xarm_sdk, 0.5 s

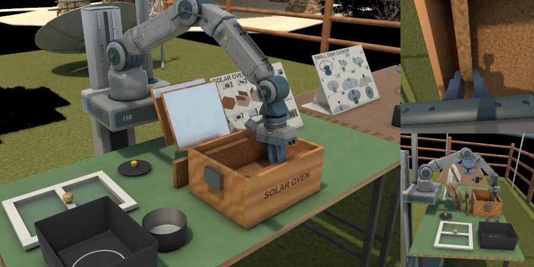R 713 147 127, 15 1 -99, -99 -5 -15, 19. Base. Camera 1415 -607 656, -76 52 -39, 57 82 -2
arm.set_servo_cartesian([712.9, 147.2, 126.6, -171.1, 0.2, -87.0])
arm.set_gripper_position(149)
base.move(0.0, 0.0, 0.0)

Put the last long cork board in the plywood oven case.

arm.set_servo_cartesian([720.1, 148.1, 121.5, -171.0, 0.1, -87.1])
arm.set_gripper_position(3)
